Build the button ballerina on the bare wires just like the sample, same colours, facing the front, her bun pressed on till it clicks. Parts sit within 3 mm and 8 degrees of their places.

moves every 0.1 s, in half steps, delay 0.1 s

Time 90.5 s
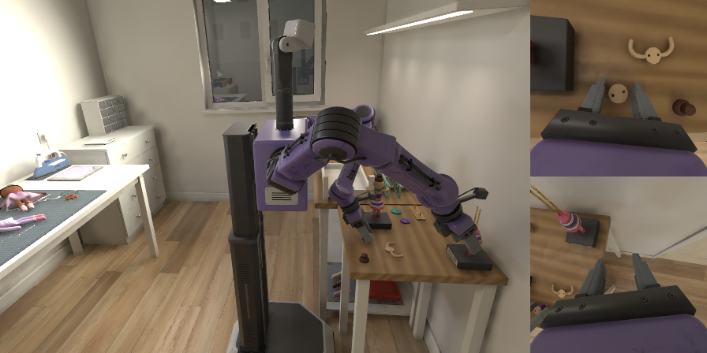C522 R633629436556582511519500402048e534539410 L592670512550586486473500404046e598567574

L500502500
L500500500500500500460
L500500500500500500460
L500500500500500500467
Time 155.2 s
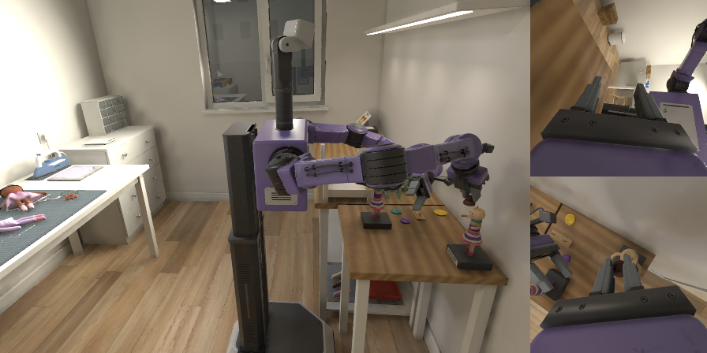C522 R659614478546584529553500415020e563560417 L630635513440531426457410497059e598591601

R543512492
R527516493
R512514496
R503512498
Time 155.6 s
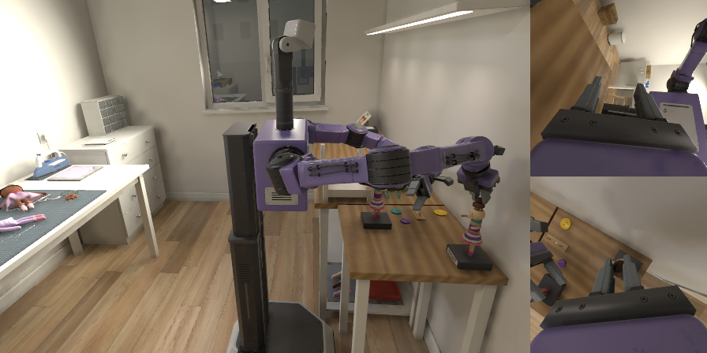C522 R666616477546584529553500415020e567562421 L630635513440531426457410497059e598591601

hold
R500504500
hold
hold
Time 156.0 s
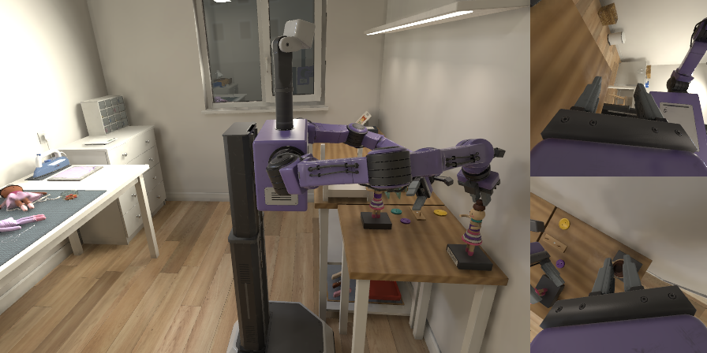C522 R666617476546584529553500415020e567563421 L630635513440531426457410497059e598591601

hold
R500504500
R500508500
R500514500
R498518501
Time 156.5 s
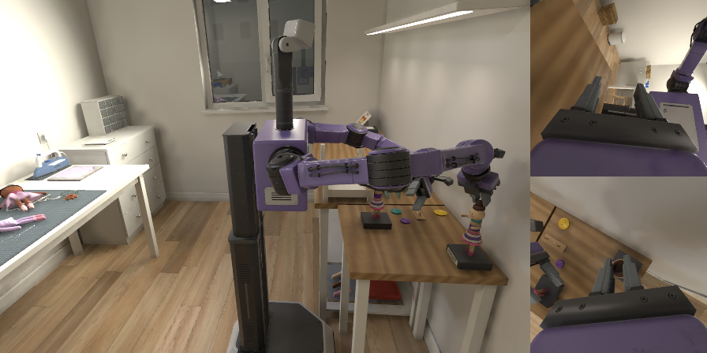C522 R666617476546584529553500415020e567563421 L630635513440531426457410497059e598591601

R498522501
R500526500
R500526500
hold
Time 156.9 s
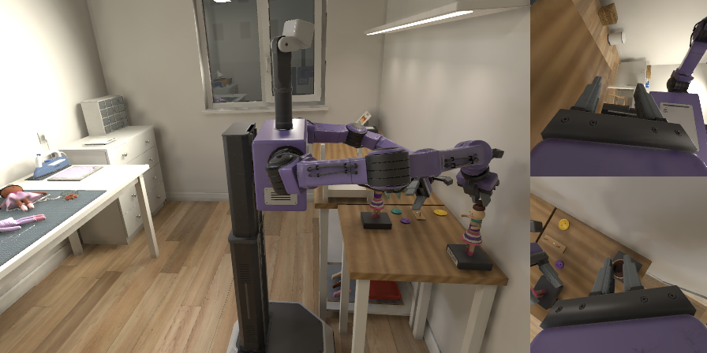C522 R666618477548583529553499415020e567564421 L629634514440531426457410497059e598591601

hold
R500528500
R500530500
R500532500
R500534500
